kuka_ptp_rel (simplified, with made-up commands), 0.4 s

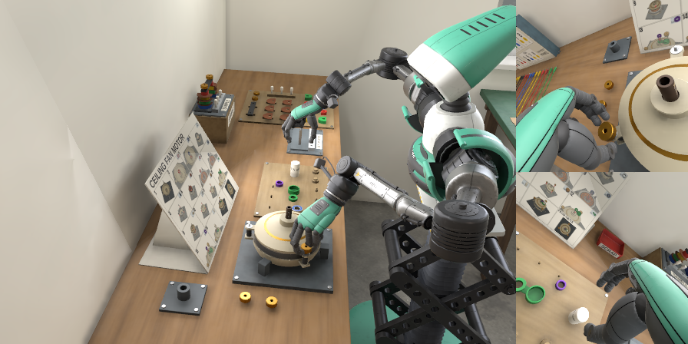R joints 107 76 -94 135 63 -73 62, 448 -215 151, 0 1 -100, 100 1 0, 56, tips 15 11 124, 24 82 125, 7 82 126, -10 40 66, -21 39 60. L joints 129 74 -125 140 55 -90 104, 410 274 107, 0 1 -100, -79 -62 -1, 33, tips 16 -23 125, 24 -72 126, 6 -72 126, -10 -41 59, -22 -40 54. Torso joints 231. Base. Camera 455 1283 926, 7 -85 -52, -99 -10 3

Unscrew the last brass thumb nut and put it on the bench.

R: PTP_REL {A1 -0.12, A2 -0.02, A3 -0.09, A4 -0.11, A5 -0.09, A6 0.13, A7 -0.03}
R: GRIP(56.1)
L: PTP_REL {A1 -1.79, A2 18.40, A3 3.33, A4 -2.33, A5 10.50, A6 27.05, A7 -60.34}
L: GRIP(34.2)
L: SET_ring({ring_x 0.1, ring_y -0.1, ring_z 1.0})
L: SET_little({little_x -0.5, little_y 0.0, little_z 1.1})
